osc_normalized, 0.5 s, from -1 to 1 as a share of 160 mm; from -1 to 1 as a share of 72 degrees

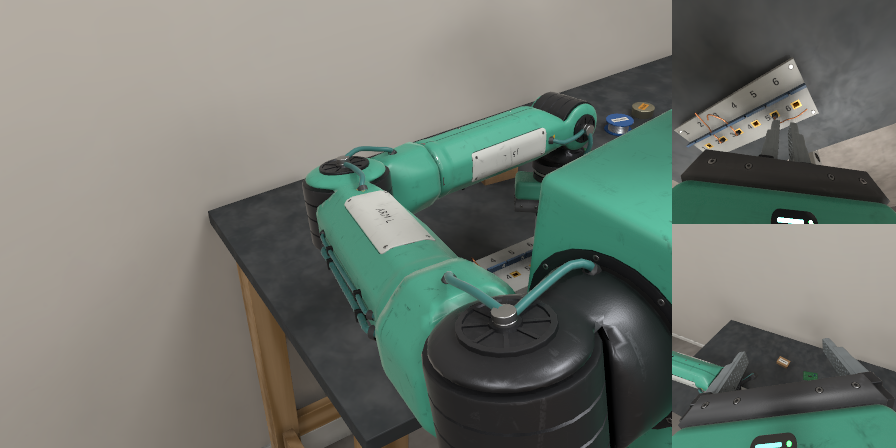R 441 -420 1337, 87 17 -47, 29 -93 21, 110. L 413 -233 905, -12 11 -99, -73 -68 1, 13. Camera -109 493 1601, 67 -44 -59, -58 -81 -6

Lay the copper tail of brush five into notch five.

[0.000, 0.000, 0.000, 0.000, 0.000, 0.000, -1.00, -0.038, -0.053, 0.001, -0.099, -0.044, -0.455, 0.76]
